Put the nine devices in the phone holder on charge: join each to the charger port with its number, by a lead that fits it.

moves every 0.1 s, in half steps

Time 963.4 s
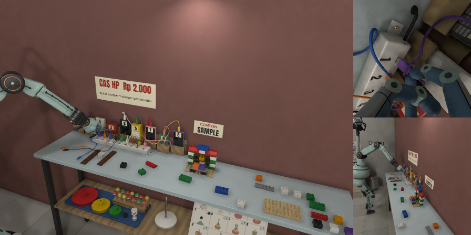C524 R376690627526571565525430567012t500528600i507502640m493501640e301589556

Ri490497494
Rt500499499
hold
hold
R502504500t500500501i489497494
R500502500
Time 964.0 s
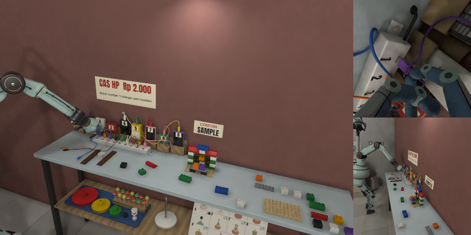C524 R376690627525572565526430567011t500527599i507502640m493502640e301589556

R498502500
R498502500
R498502500
hold
hold
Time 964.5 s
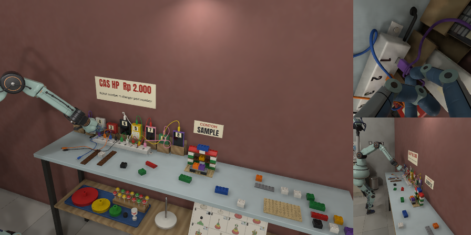C524 R376690627525572565526430567011t500527600i507501640m493501640e301589556

hold
R500502500497500504500
R502500500493500505500
R502500502487500506500
R502500500485500505500
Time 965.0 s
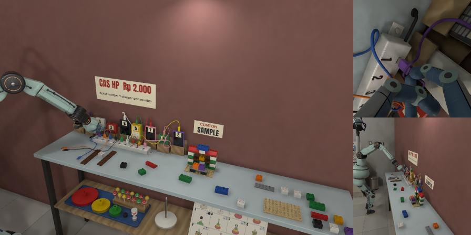C524 R376690627522577560528436571011t500527600i507501640m493501640e301589556

R500502500489500502500
R500502500
hold
hold
R504504499503500505500
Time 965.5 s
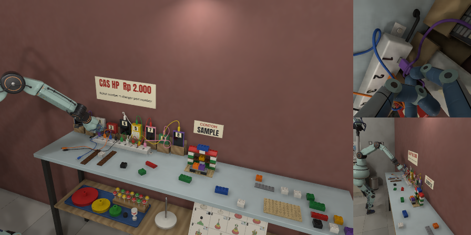C524 R376690627522578558528438573011t500527600i507501640m493501640e301589557

R507506497507500507500
R509508498507500505500
R507512497506500503500
R502514498
R500514500
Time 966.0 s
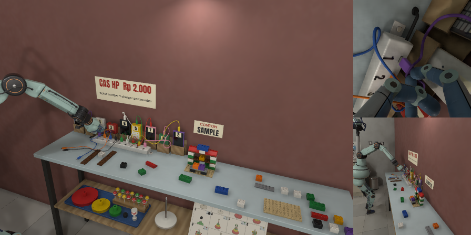C524 R377690627519576562531435570012t500527600i507502640m493502640e303591555

R500514500
hold
hold
R498512502498500498500
R496512501497500495500
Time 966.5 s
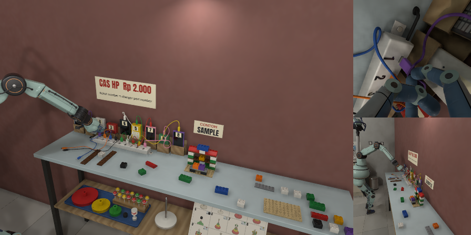C524 R377690627521576562530435570012t500527600i507503641m493503640e303591556

R494514501497500495500
R496514501497500495500
R498514502
R500516502498500500500
hold
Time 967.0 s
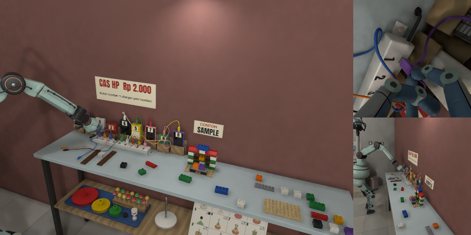C524 R377691627523576561527435571013t500527600i506504641m493504640e302590556

hold
R498516502
R496516501
R496516501
R498514500
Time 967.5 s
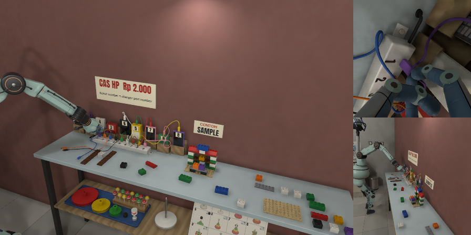C524 R376691627523576561528435571012t500527600i506504641m493504640e301590556

R500514500
hold
R500514502
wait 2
R502510502
R502506502
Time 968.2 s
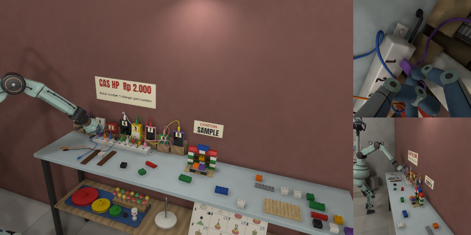C524 R376692627523576561528435571012t500527600i506503641m493503640e302590556

R502502502
R502498502
hold
hold
hold
Rt500500499i507504500m493504500
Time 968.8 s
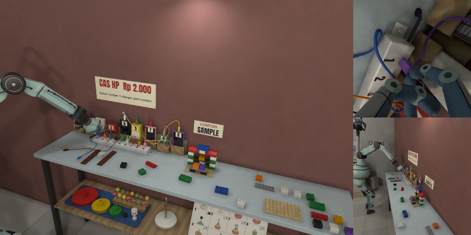C524 R376691627523576560528435571011t500527600i507501640m493501640e301590556

Ri506504500m494504500
Rt500500501i506504499m494504499
Ri510506504m490506504
Rt500501502i505504504m496504504
Rt500501502i500502503m501502503
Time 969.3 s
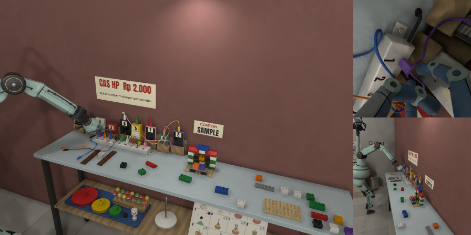C524 R376691627523576560528435571027t500528601i517507643m483508642e301590556

Ri497500502m504500502
Rt500499498i498500502m503500502
Ri500501503m500500503
Rt500499498m498501503
Rm499501502
hold
R500498498
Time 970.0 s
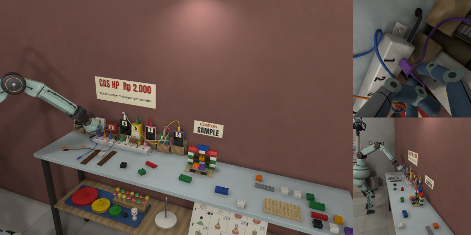C524 R376691627523576560528435571025t500527599i515508646m485509647e301590556

R499490496t500501501
R497480493t500501502
R494474491t500501502
R488474486t500500502
R487474483
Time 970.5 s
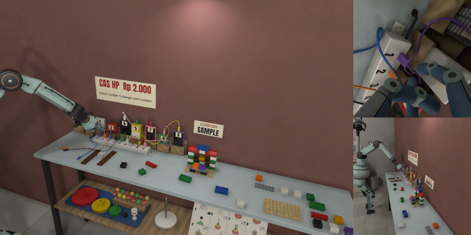C524 R375685624523576560528435571026t500528602i515508646m485509647e299585555

R485474483t500500501
R480480476502500498500
R473486469
R468486466504500499500
R469486470504500499500
